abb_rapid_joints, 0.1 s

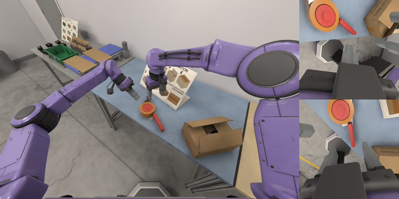R joints 132 -1 37 75 -7 -78 38, 552 -31 250, 0 0 -100, 41 -91 0, 60. L joints 81 33 101 71 89 99 148, 564 75 217, -23 -60 -77, -53 -58 61, 0. Torso joints 839. Base. Head 0 49. Camera 129 1 693, 66 0 -75, 0 -100 0
T_ROB_R: MoveAbsJ [132.2,-0.9,37.2,75.4,-6.9,-77.7,37.7], vmax, fine, tool0;
T_ROB_R: g_MoveTo 60.4;
T_ROB_L: MoveAbsJ [81.3,32.8,100.9,71.0,89.4,98.5,147.7], vmax, fine, tool0;
T_ROB_L: g_MoveTo 0.0;
Set_torso [839.2];
Set_base [0.0,0.0,0.0];
Set_head [0.1,48.7];

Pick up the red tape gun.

T_ROB_R: MoveAbsJ [128.9,-1.5,35.1,77.8,-10.6,-70.6,35.9], vmax, fine, tool0;
T_ROB_L: MoveAbsJ [81.4,32.7,100.9,70.8,89.4,98.6,147.5], vmax, fine, tool0;
T_ROB_L: g_MoveTo 0.2;
